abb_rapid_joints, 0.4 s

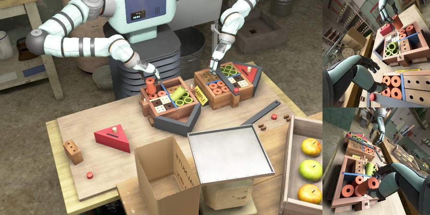R joints 72 72 -66 128 94 -55 39, 407 -109 177, -10 10 -99, 60 80 2, 29, tips 13 18 104, 20 60 105, 5 59 105. L joints 90 79 -87 122 95 -44 28, 456 161 179, 0 -1 -100, -63 78 0, 39, tips 13 -13 105, 20 -65 105, 5 -65 105. Torso joints 248. Base. Camera 1480 -457 1107, -68 25 -69, 38 93 -4
T_ROB_R: MoveAbsJ [72.1,72.3,-65.6,127.9,94.5,-54.5,38.6], vmax, fine, tool0;
T_ROB_R: g_MoveTo 28.7;
T_ROB_R: Set_thumb [12.9,18.1,104.3];
T_ROB_R: Set_index [19.7,59.7,105.0];
T_ROB_R: Set_middle [5.1,59.1,105.1];
T_ROB_L: MoveAbsJ [89.7,78.5,-87.1,122.0,94.8,-43.6,28.0], vmax, fine, tool0;
T_ROB_L: g_MoveTo 39.3;
T_ROB_L: Set_thumb [12.7,-13.0,104.5];
T_ROB_L: Set_index [20.3,-64.7,105.5];
T_ROB_L: Set_middle [5.2,-65.2,105.2];
Set_torso [248.4];
Set_base [0.0,0.0,0.0];

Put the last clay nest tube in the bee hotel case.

T_ROB_R: MoveAbsJ [71.4,66.3,-68.2,130.2,90.2,-52.1,36.8], vmax, fine, tool0;
T_ROB_R: g_MoveTo 13.9;
T_ROB_R: Set_thumb [13.9,28.8,102.2];
T_ROB_R: Set_index [19.1,55.2,104.2];
T_ROB_R: Set_middle [5.1,53.3,103.2];
T_ROB_L: MoveAbsJ [89.9,78.7,-87.1,122.2,94.9,-43.8,28.1], vmax, fine, tool0;
T_ROB_L: g_MoveTo 39.1;
T_ROB_L: Set_thumb [12.4,-12.5,104.5];
T_ROB_L: Set_index [20.3,-64.4,105.5];
T_ROB_L: Set_middle [5.2,-65.3,105.2];
Set_torso [247.2];
Set_base [0.0,-0.1,0.0];
